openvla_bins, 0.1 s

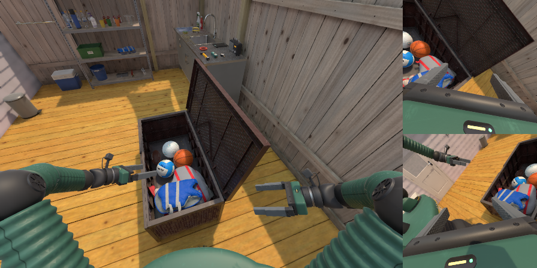R 212 239 579, -87 22 44, 35 -35 87, 110. L -267 178 768, 64 3 77, 76 12 -64, 110. Base. Camera 1710, 0 -70 -71

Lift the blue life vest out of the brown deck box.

128 128 128 128 128 128 255 135 129 151 119 112 124 255 128 128 128
